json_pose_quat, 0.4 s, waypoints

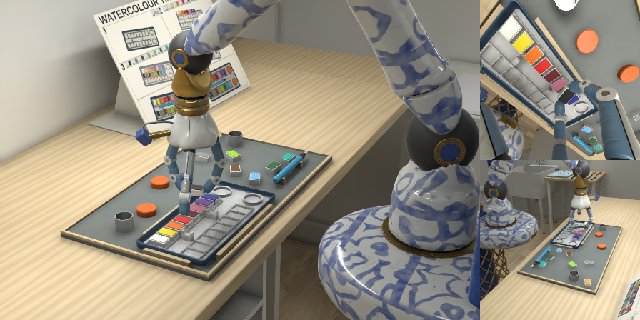R 472 64 66, 0 -1 -100, 37 -93 1, 91, tips 0 -112 126, 23 12 146, -21 11 147. Base. Camera -178 1164 716, 41 -81 -42, -89 -45 0
{"arm": {"position": [0.472, 0.064, 0.066], "rotation": [0.006, 0.982, 0.187, 0.001], "gripper": 0.091, "thumb": [0.000, -0.112, 0.126], "index": [0.023, 0.012, 0.146], "middle": [-0.021, 0.011, 0.147]}, "base": [0.000, 0.000, 0.000]}

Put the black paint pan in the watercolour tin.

{"arm": {"position": [0.426, 0.160, 0.064], "rotation": [0.000, 0.998, 0.060, -0.002], "gripper": 0.077, "index": [0.016, 0.011, 0.144], "middle": [-0.014, 0.010, 0.145]}}
